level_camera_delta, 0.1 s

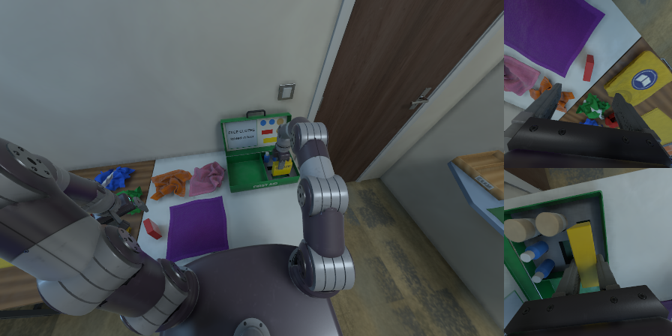R 149 699 577, 0 100 -1, 19 -1 -98, 31. L -446 593 243, -11 98 14, -79 0 -61, 94. Base. Head -9 52. Camera 837, 0 78 62, 100 0 0

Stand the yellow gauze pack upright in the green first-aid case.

R500519500500500500499 L500500500 B500500500
